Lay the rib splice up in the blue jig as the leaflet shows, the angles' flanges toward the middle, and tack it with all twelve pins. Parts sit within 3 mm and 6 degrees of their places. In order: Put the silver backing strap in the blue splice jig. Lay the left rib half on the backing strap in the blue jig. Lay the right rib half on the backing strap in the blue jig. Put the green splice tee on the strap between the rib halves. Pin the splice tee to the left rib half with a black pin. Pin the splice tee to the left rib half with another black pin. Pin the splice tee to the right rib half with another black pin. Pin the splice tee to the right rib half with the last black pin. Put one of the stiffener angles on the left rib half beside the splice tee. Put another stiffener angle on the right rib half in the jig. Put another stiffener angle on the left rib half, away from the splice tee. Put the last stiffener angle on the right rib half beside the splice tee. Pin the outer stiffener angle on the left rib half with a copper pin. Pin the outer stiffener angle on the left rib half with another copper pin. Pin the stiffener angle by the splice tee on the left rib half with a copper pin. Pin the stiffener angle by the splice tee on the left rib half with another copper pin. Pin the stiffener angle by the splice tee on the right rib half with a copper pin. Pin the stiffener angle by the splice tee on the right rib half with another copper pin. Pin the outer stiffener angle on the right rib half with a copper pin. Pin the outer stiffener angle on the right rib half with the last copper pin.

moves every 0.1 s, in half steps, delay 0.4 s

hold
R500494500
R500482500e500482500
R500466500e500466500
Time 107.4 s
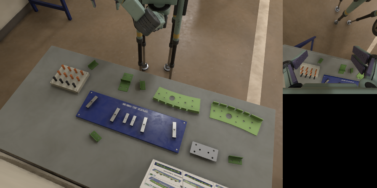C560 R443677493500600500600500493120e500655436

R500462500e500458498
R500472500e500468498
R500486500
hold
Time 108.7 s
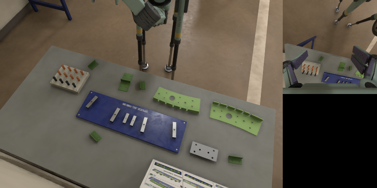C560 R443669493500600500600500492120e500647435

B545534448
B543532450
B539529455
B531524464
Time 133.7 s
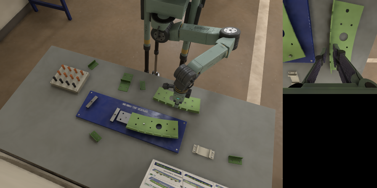C560 R539726368500600500532500595018e600679433

hold
hold
R498514500
R498528500500502500500
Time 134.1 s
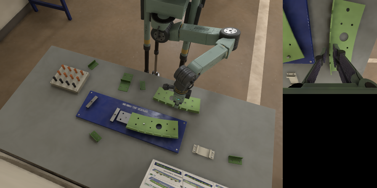C560 R539727368500600500532500595018e600680433

R500532500
R500526500
R500516500
hold
hold
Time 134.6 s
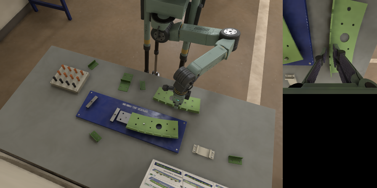C560 R539731368500600500533500594018e601682432

R500500500500500502482
hold
R500500500500500500500
hold
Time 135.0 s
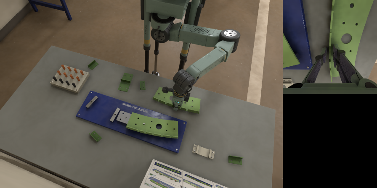C560 R539734368500600500533500594018e601683432

hold
hold
hold
hold
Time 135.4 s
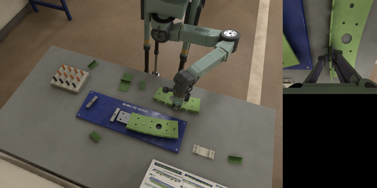C560 R539734368500600500533500594004e601683433

R488480498
R470462497
R440456494500502500500
R412462493500504500500
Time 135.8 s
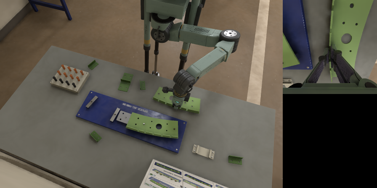C560 R539734368500600500533500594004e601683433

R396470491500504500500
R390480492500506500500
R390486492500506500500
R390488492500506500500
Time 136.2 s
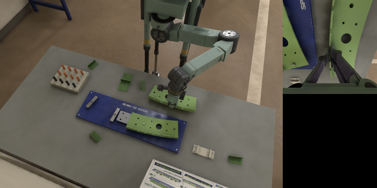C560 R530727367500600500534500594004e598680428

R392488492
R392488492500506502500
R390488492500506502500
R394488491500506500500
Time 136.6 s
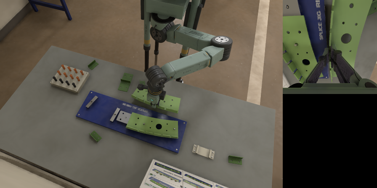C560 R503723364500600500538500593004e581673409

R390488492500506500500
R392488492498506500500
R392488492
R396490491500504502500
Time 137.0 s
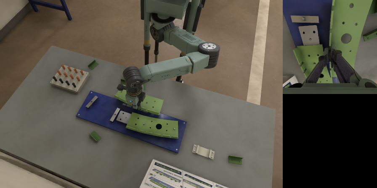C560 R480721362500600500541500591004e562671397

R412494491500504502500
R434498492
R466504497
R490506498
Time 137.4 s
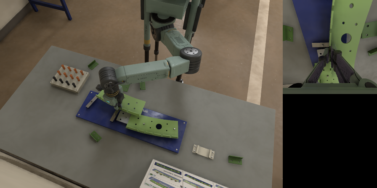C560 R457719360500600500544500590004e541669390

hold
R502502500
hold
hold
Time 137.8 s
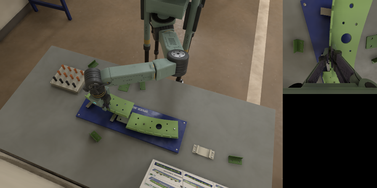C560 R448720358500600500545501589004e533670388

hold
R493500482502502498500
R487504464504502496500
R485508458
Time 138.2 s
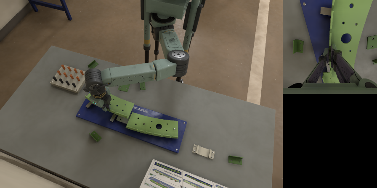C560 R448720358499600500545501589004e533670388

R485510464
R491510478500500498500
R498514492
R500516498
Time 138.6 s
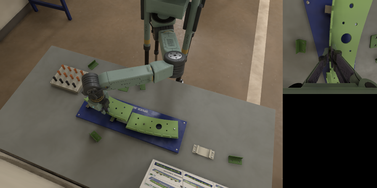C560 R446721352501600502546498589004e528672387

R500514500
R500516502
R500518502
R500512502
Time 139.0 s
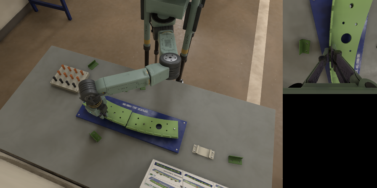C560 R445724349502600502546498589004e525674386

hold
hold
R500502502500500500510
R500500502500500500512
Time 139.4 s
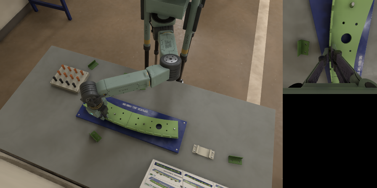C560 R445727349502600501546498589004e525675386

R500498500
hold
hold
hold
hold
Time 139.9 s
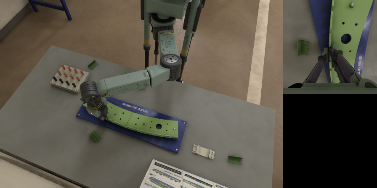C560 R445727350502600501546498589015e526675386

R500476500
R502450504
R511430526
R522430551500496500500
R533450577500492500500
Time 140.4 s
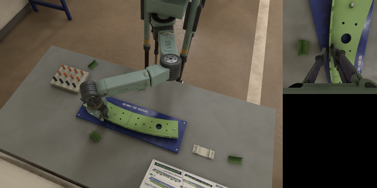C560 R445725349502600502546498589018e525674386

R541478595500490500500
R543496601500490500500
R545500605502488500500
R543500603502488500500e556508510
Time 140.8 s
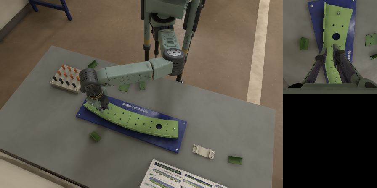C560 R449711359501600501543499590018e532666389

R543502603502488500500e552514508
R543506603502488500500e550504514
R543510603502488500500
R541534595502488500500
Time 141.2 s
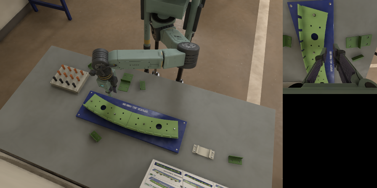C560 R456711378501600500537500593018e543663393

R533558577502490500500
R520566547502494500500
R509560522
R504542508
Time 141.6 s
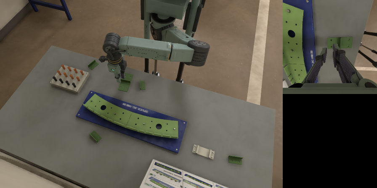C560 R465713400500600499529501596018e553663396

R502522502
hold
R500502502
hold
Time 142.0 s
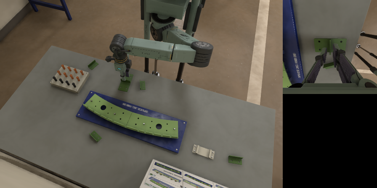C560 R469726409500600500525500597018e558667397

hold
hold
R498516500
R496530500
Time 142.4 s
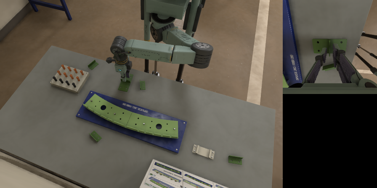C560 R469727409500600500525500597018e558667397

R498532498
R500528500
R500516500
R500506500
hold
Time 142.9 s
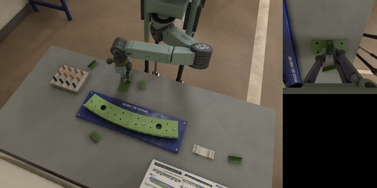C560 R468731409500600500525500597018e557669395

R502500500500500500482
hold
R500500500
hold
hold
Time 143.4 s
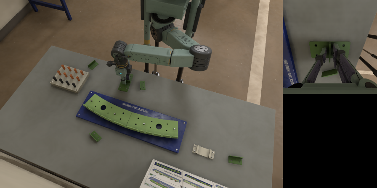C560 R468734409500600500525500597018e558670395

hold
hold
hold
hold
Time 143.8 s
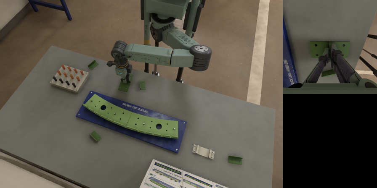C560 R468734409500600500525500597004e558670395

hold
R500478494
R502454486500506500500
R505442462500526500500
R508448440500550500500
R509462424500564500500
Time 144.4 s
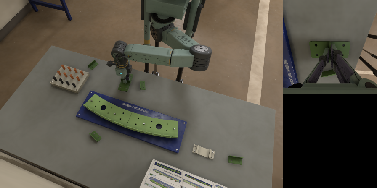C560 R468734409500600500525500597003e558670395

R509478418500570500500
R509490416500572500500
R509496416498572500500e500518494
R509498416498572500500e500498500
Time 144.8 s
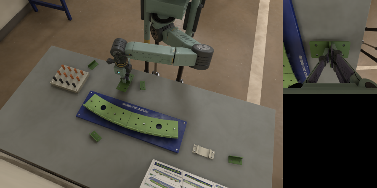C560 R470722400500600500549500587003e560672396

R509498416498572500500e496498498
R511500416498572500500e494490500
R509500414498574500500e490496496
R509500414496574500500e484510491
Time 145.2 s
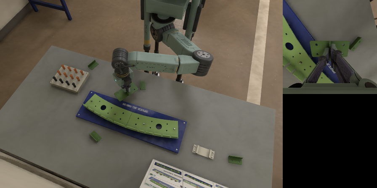C560 R472720382500600501586500551003e560677394

R509502416496568500500e482502493
R509504424498552500500e484484499
R508504438498532500500
R503506464
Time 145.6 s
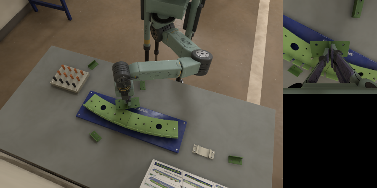C560 R475720364500600501600500499003e558678393

R500510488
hold
R500502502
hold
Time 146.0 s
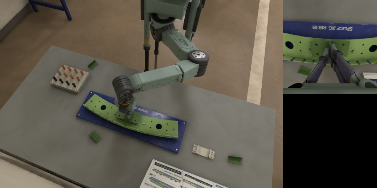C560 R477721349500600501594500467003e555676392

R500502500
hold
R500500500
hold
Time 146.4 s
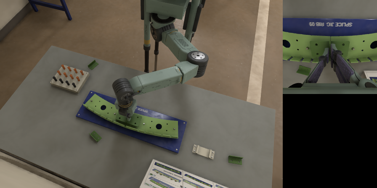C560 R477722349500600500594500467003e555677392

hold
R502504502496502500500
R504508504494502500500
R504510502
R500508500
R500506500
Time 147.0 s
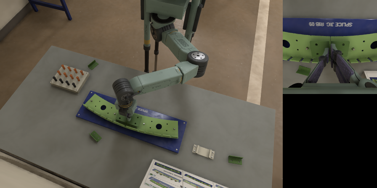C560 R477722349500600500594500467003e556677392

hold
hold
R500500500500500500510
R500498500500500500512
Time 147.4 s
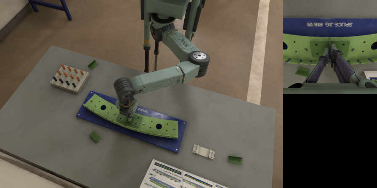C560 R478724349500600497594499466003e557677392

hold
hold
hold
hold
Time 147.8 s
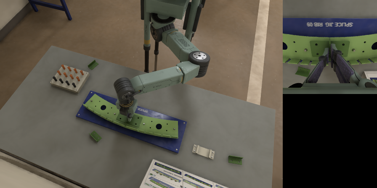C560 R478724349500600497594499466008e557677392

hold
R500478500
R494458504500500500506
R469456521
R439470538
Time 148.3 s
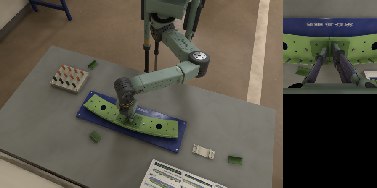C560 R478724349500600497594499466018e557677392

R420484551
R412494557
R412498557
R412500557502500500500
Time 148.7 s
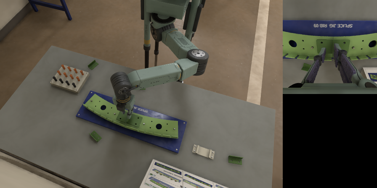C560 R471716353500600497594499466024e552673392

R410500557
R412500557
R414500557
R410500559502500502500
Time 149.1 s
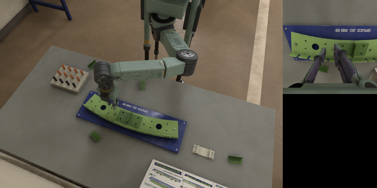C560 R452715365500600497594499466024e538671389

R410500557
R412500557
R412500557502500500500
R410502559
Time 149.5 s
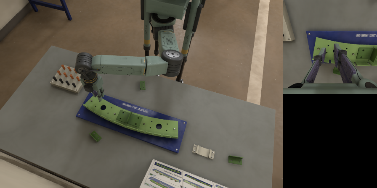C560 R433715376500600498594499466024e521669388

R412504557
R416504555
R431510544
R451516532
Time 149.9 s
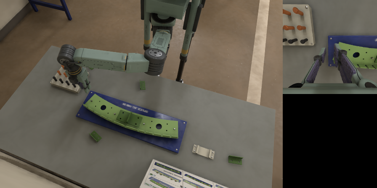C560 R414715388501600500594499466024e502669390

R474516515
R490510506
R500506500
hold
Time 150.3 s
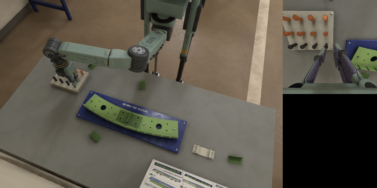C560 R399717397501600500594499466024e488670394

hold
hold
hold
R502512500502500500500
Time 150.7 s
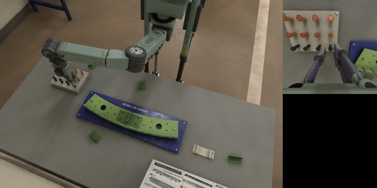C560 R398719398500600500594500466024e487671394

R502522498
R502526498
R500522500
R500512500
R500504500
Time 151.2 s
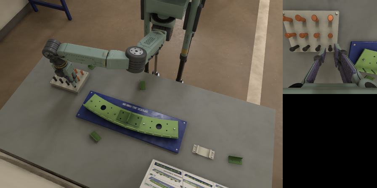C560 R398721398500600500594500466024e487672394

hold
R500500500500500500484
hold
hold
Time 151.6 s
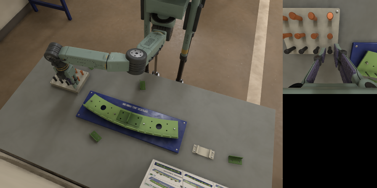C560 R398724398500600501594500466024e488674393

hold
hold
hold
hold
R500500500500500500504
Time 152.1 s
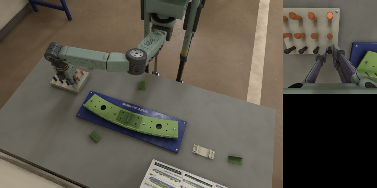C560 R398724398500600501594500466013e488674393

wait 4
R500476500
R504448498
R520426487
R541420473
R565436456
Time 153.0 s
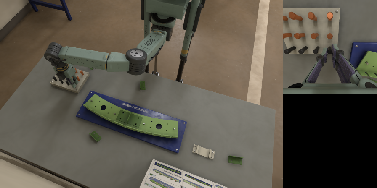C560 R398724398500600501594500466012e487673393

R580462445e575476484
R590484439
R590494439
R590498437
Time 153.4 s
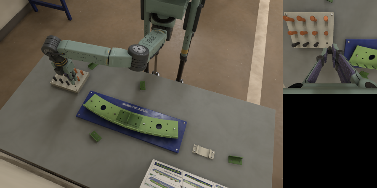C560 R404709394500600500594501466012e494666393

R590500437
R592500437
R592500437
R592500437
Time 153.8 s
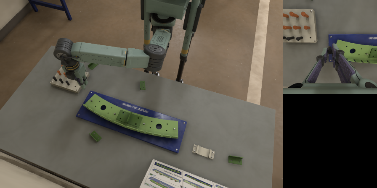C560 R423705382500600500594501466012e513665390

R594502437
R592500439
R590500437
R592502435
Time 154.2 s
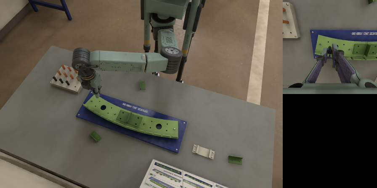C560 R443705369500600501594501466012e531667389

R594504437
R590510441
R586518441
R563532456
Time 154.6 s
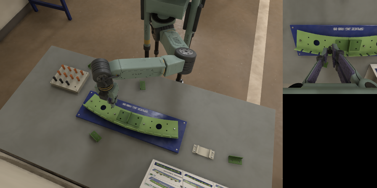C560 R463705355500600501594501466012e544669391

R541540473
R518532487
R506516496
R500506500
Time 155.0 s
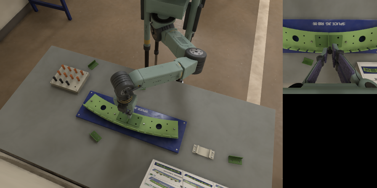C560 R482708343500600501594501466013e554673393

hold
hold
hold
hold
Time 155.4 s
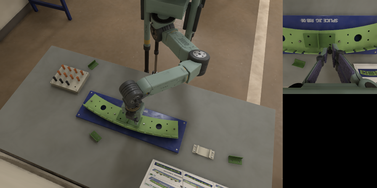C560 R486714341500600501594500466012e556675393

R498502500
R498508502498500498500
R500512502
R500512502498500498500
R500512500
R500512500
